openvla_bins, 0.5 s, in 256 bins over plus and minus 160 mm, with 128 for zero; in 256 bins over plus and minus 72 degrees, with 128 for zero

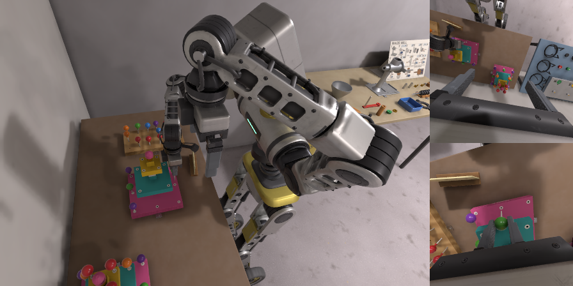R -170 111 1030, -8 70 71, 30 70 -65, 26. L -24 8 490, -9 70 71, 29 70 -65, 110. Base. Camera 962, 9 -70 -71

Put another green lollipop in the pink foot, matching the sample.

125 148 149 128 128 128 54 128 128 128 128 128 128 255 128 128 128
